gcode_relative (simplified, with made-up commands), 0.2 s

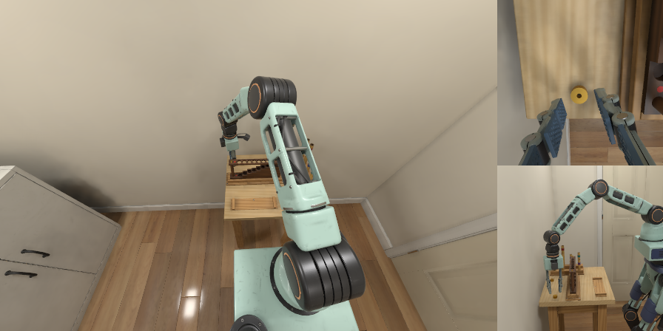R 602 182 54, 1 -1 -100, -97 -23 -1, 40. Base. Camera -5 131 760, 62 -4 -78, -6 -100 0

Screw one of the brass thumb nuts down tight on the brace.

G91 G1 X0.5 Y-0.5 Z-11.1
